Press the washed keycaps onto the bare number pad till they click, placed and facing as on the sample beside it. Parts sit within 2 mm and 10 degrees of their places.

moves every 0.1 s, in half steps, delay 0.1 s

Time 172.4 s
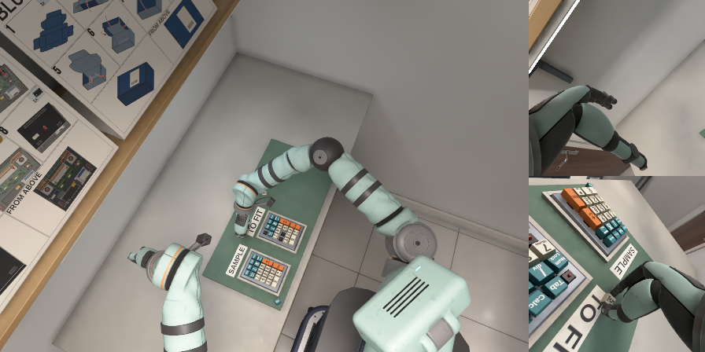C563 R479810357506599514461515409007t513525605i513552606m505537562e539717377 L441703300500600500592500460081t513510603i518411604m503410605e477688223

Rt500503499i500496499
Rt500504498i500496498m500500498
R502494499
R502482499t500504499m500500497
R504470499
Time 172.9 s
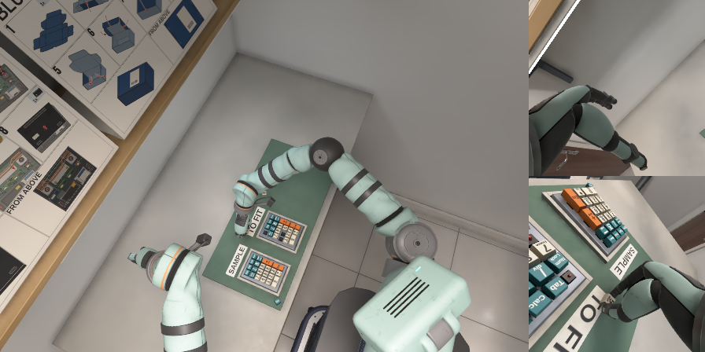C563 R479809358506599514461515409006t513526604i513550606m505537561e539715377 L441703300500600500592500460081t513510603i518411604m503410605e477688223

R518460495502500499500
R537458490504500499500
R568464487507500497500e539452513
R593474485509500495500e556460523
R603484484509500495500e567472530
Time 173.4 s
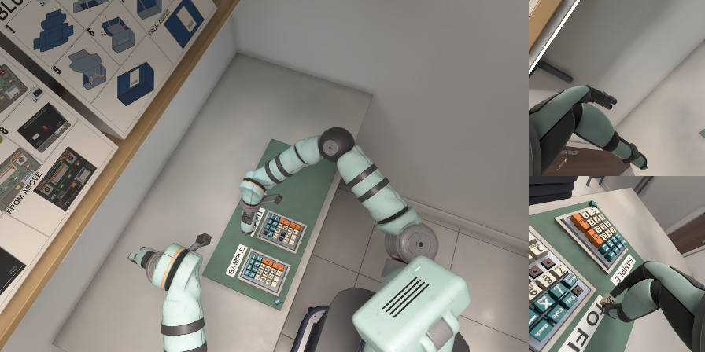C563 R490801356507598518461520410006t513526605i513550605m505537559e549704380 L441703300500600500592500460081t513510603i518411604m503410605e477689223

R600494482509500495500e559482524
R576508486e540500519
R548516490503500497500e518512512
R524512495
hold
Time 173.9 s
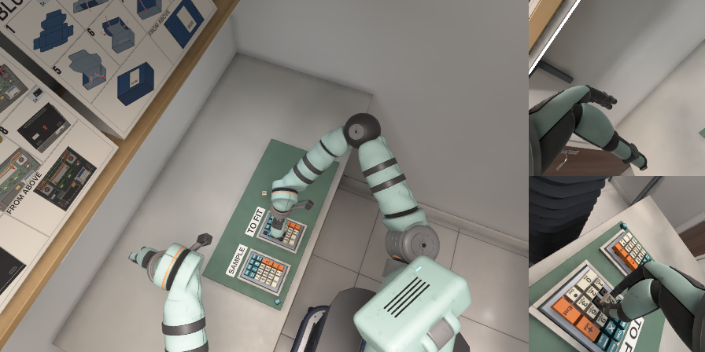C563 R510802353510597523461525411006t513526605i513550605m505537559e560702385 L441703300500600500592500460081t513510603i518411604m503410605e477689223

hold
hold
hold
hold
R502504499499500503500t500502500i500498500
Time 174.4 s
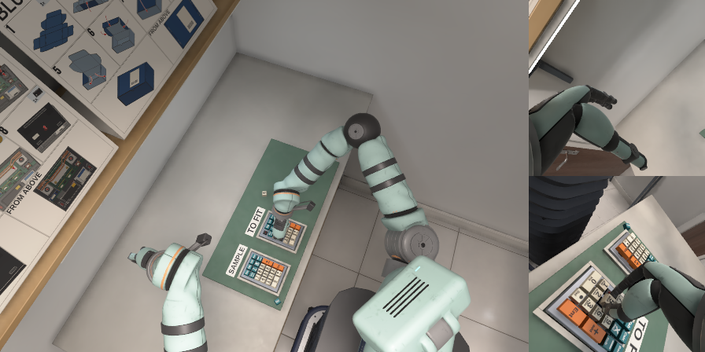C563 R510802353510597523462526411006t513526605i513550605m505537559e560702385 L441703300500600500592500460081t513510603i518411604m503410605e477689223

R502510499495502504500t499500500i500499500e510526513
R502508499t500499500i500501500e509522512
R502502499t500498500i500502500e505514507
Rt501498500i500503500
R501494497499500503500t501497500i500503500
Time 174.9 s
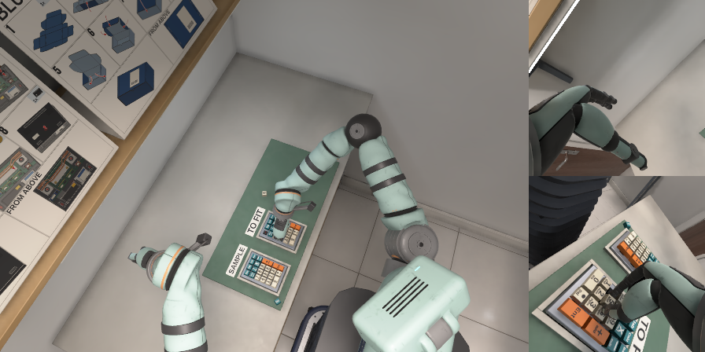C563 R510804353509597521460523411008t512524605i513552606m505537559e562706387 L441703300500600500592500460081t513510603i518411604m503410605e477689223

R502486499496500501500t500493500i499509500m500500501
R503478503494500502500t500495500i500508500m500500502
R506482515493498503500m500499503
R509490524493498503500m500500502
R509496522m500500501
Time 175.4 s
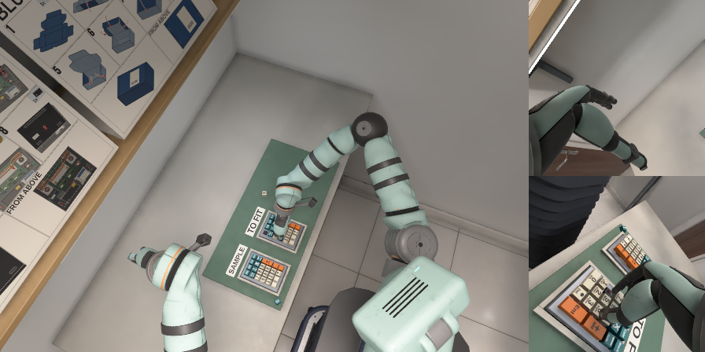C563 R511801356507598516461518410018t513518605i513561606m505537561e568707390 L441703300500600500592500460081t513510603i518411604m503410605e477689223

R508500514497500499500m500500501
hold
hold
hold
hold
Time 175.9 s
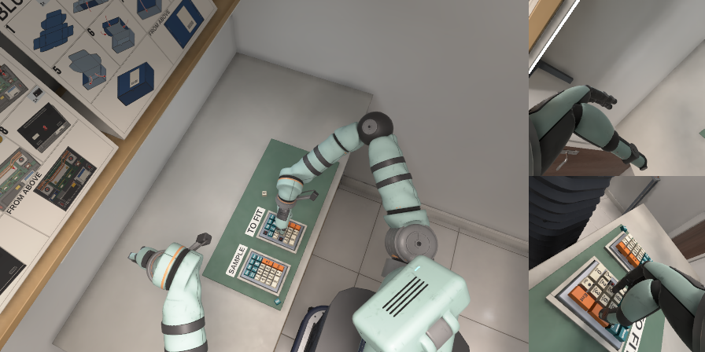C563 R512801359507599514461516409019t513518605i513561606m505537562e570708390 L441703300500600500592500460081t513510603i518411604m503410605e477689223

hold
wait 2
R501504497
R503510497
R503512497
R502518499
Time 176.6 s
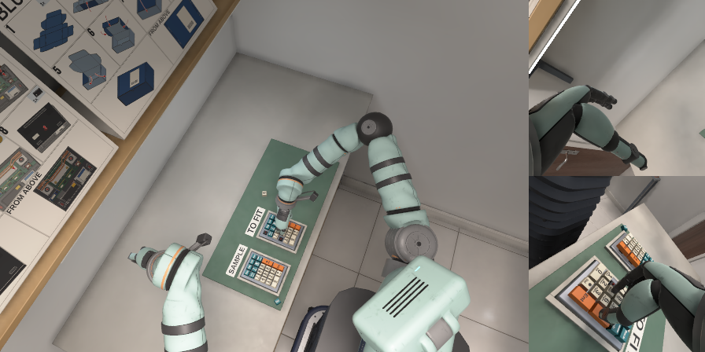C563 R512802358506599514461515409018t513518605i513560605m505537562e569709391 L441703300500600500592500460081t513510603i518411604m503410605e477689223

R503518501i499501500
R503520503i499503501
R504518505502500499500i499504501
R505518507i499506502
Ri499507502
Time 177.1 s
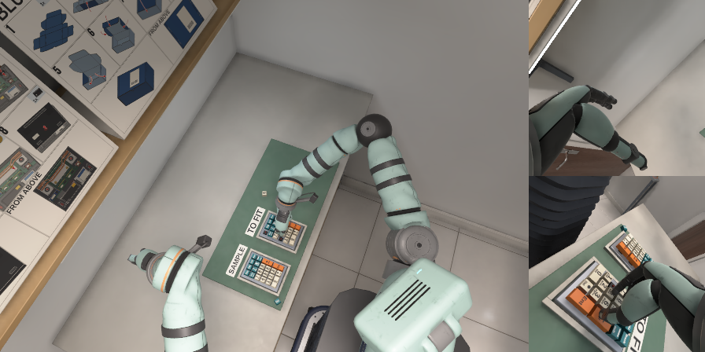C563 R511803357506599513461514409016t513518605i513556604m505537562e569710391 L441703299500600500592500460081t513510603i518411604m503410605e477689224

Ri499508502
R505514507i499509502
R505498507i499510502
R503482507i499510502
R494478517502494499500i500509501
R483482534503484501500i500499500
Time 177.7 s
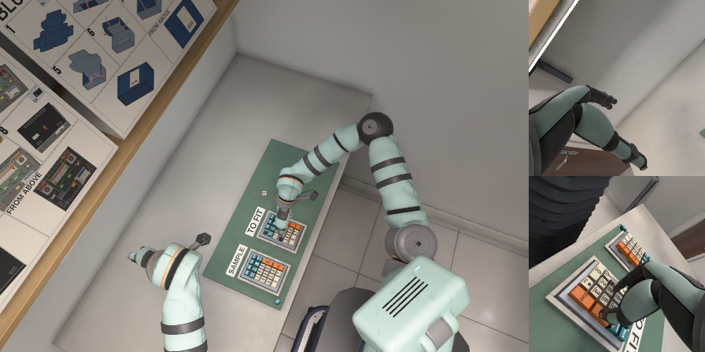C563 R511801360506599514462515409021t513518605i512566606m505537562e570709391 L441703301500600499592500460081t513510603i518411604m503410605e477689224

R466490567503472501500i500495500
R451496594502464499500i500494499
R445506607502460499500
R444516605500458500500
R458524579501468502500
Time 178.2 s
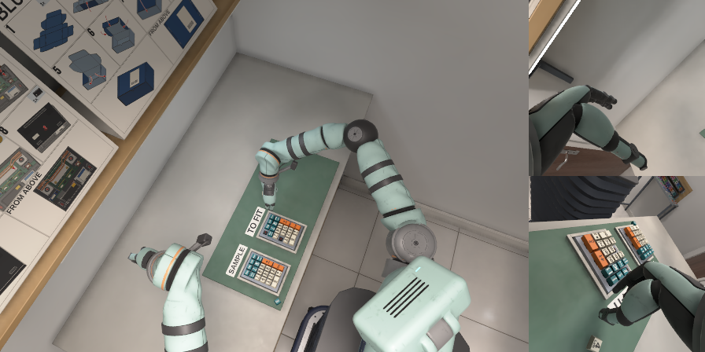C563 R498802386501599515495515401019t513518605i513561605m505537562e557719388 L441703300500600500592500460081t513510603i518411604m503410605e477689223

R475528546503480501500
R490516519
R499502503
hold
hold
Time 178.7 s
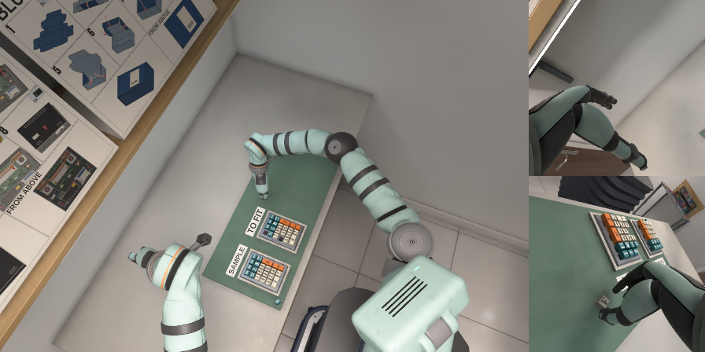C563 R494806392500599515503515401019t513518605i513561605m505537562e550725386 L441703300500600500592500460081t513510603i518411604m503410605e477689223

R504510499t500503499i500498500
R504520499t500506499i500496500
R503516497t500505500i500496500
R503508497t500504500i500496500
Rt500503500i500496500
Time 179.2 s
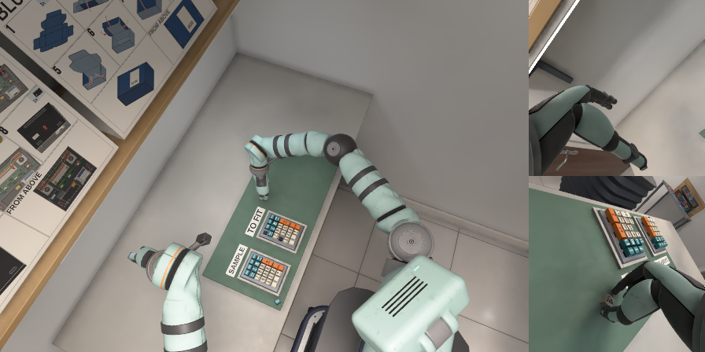C563 R495810392500599515503515401012t513523604i513557605m505537562e550727386 L441703300500600500592500460081t513510603i518411604m503410605e477689223

Rt500504500i500496500
Ri500495500
Rt500504500i500495500
R501496497t500504500i501495500
R501492497t500501500i500498500
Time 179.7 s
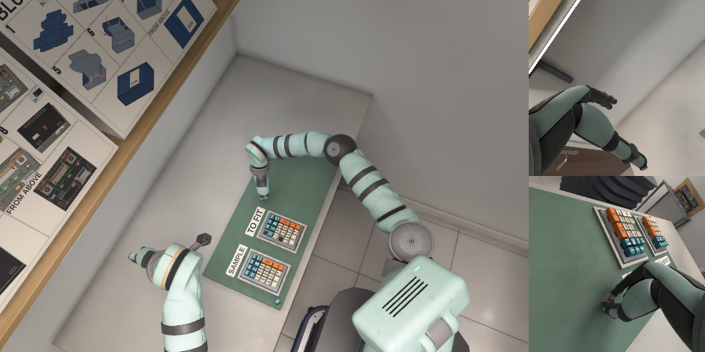C563 R495810392500599515503515401005t513527605i513552606m505537562e550727386 L441703300500600500592500460081t513510603i518411604m503410605e477689223

R501482497t500503499i500497499m500500498
R502470495t500505499i500495499
R507460480503504501500i501495499m500500497
R513456461503510501500
R521462434504520499500m500500498e533448507
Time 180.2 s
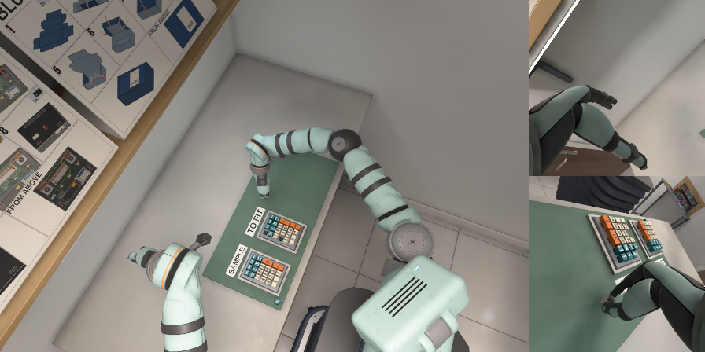C563 R496803389500599517500517401005t513527605i513551606m505537560e555720388 L441703300500600500592500460081t513510603i518411604m503410605e477689223

R530470405506528498500
R535482390506530500500
R535494386506532500500
R532498389506532498500
R530500396505530496500
